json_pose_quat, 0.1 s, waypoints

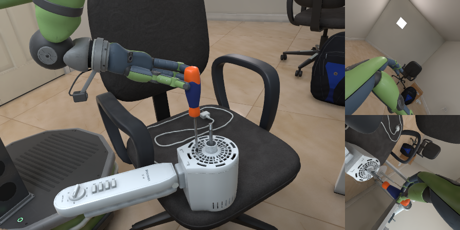R -12 -736 768, 1 -99 -17, 96 5 -27, 21, tips 24 49 145, 22 88 145, 5 83 147. L 532 -86 1014, 38 -88 -27, -92 -36 -12, 118, tips 15 27 141, 23 -110 144, 6 -110 144. Camera -432 -980 987, 72 47 -52, 50 -86 -10
{"right": {"position": [-0.012, -0.736, 0.768], "rotation": [0.391, 0.460, 0.611, -0.512], "gripper": 0.021, "thumb": [0.024, 0.049, 0.145], "index": [0.022, 0.088, 0.145], "middle": [0.005, 0.083, 0.147]}, "left": {"position": [0.532, -0.086, 1.014], "rotation": [0.301, 0.638, -0.477, 0.524], "gripper": 0.118, "thumb": [0.015, 0.027, 0.141], "index": [0.023, -0.110, 0.144], "middle": [0.006, -0.110, 0.144]}}

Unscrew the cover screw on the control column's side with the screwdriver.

{"right": {"position": [-0.016, -0.746, 0.760], "rotation": [0.490, 0.295, 0.713, -0.406], "gripper": 0.006, "thumb": [0.028, 0.085, 0.132], "index": [0.023, 0.065, 0.143], "middle": [0.006, 0.068, 0.143]}, "left": {"position": [0.532, -0.087, 1.014], "rotation": [0.300, 0.638, -0.477, 0.525]}}
